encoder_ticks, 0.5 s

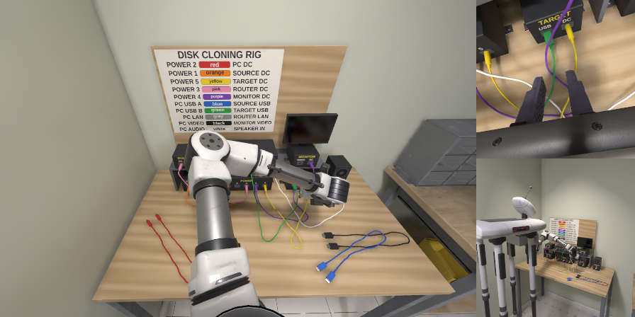R joints -28 105 107 117 -55 -74 -105, 769 -181 128, 63 7 -77, 10 -99 0, 28. Torso joints 667. Base. Camera 255 13 672, 78 13 -61, 16 -99 0
1726,3240,3266,3378,1423,1204,857,28,667,0,0,2048

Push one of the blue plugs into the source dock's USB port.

1554,3276,3245,3495,1419,1532,1250,28,667,0,0,2048
